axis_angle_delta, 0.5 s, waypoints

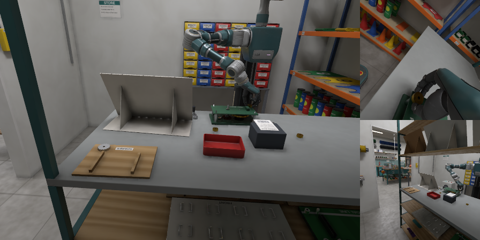R 426 -150 79, 0 0 -100, 14 99 0, 19, tips 15 30 124, 23 63 125, 6 64 124, -9 40 60, -21 40 55. Base. Camera 1528 -600 455, -92 5 -39, 5 100 2

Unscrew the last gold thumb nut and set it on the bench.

position: 0.1 0.2 -0.1; rotation: 0.00 0.00 1.00 54.8; gripper: 0.5; thumb: 0.0 1.4 -0.4; index: -0.1 -0.5 -0.1; middle: 0.0 -0.5 -0.2; ring: -0.1 0.1 -0.4; little: 0.0 0.1 -0.3
base: 0.0 0.0 0.1
